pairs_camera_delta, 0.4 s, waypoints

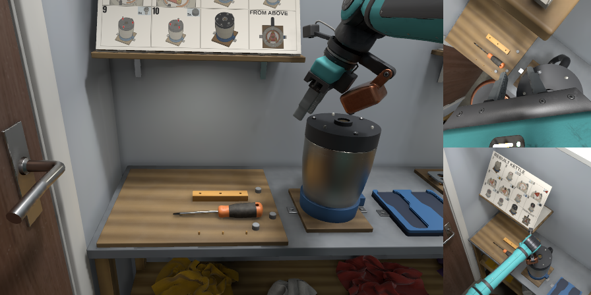R 176 -79 668, -35 70 62, 61 -34 72, 42. Base. Camera 451, 3 -91 -41

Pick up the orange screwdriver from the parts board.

position x=-27 y=+27 z=-16 rotation rx=-1.6 ry=-23.6 rz=-17.8
